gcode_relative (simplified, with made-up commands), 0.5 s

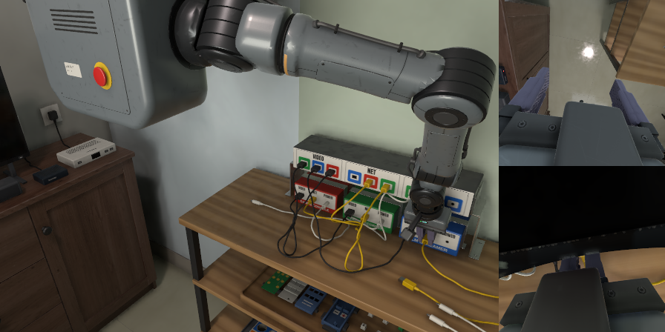R 440 -515 49, 41 -1 -91, -1 -100 1, 14. L 357 370 358, 0 0 -100, 0 -100 0, 94. Base. Camera -470 -668 704, 69 55 -46, 60 -80 -5

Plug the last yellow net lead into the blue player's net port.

T1 G91 G1 X6.1 Y0.2 Z1.0 A0.2 B-0.4 C0.4 S0.0
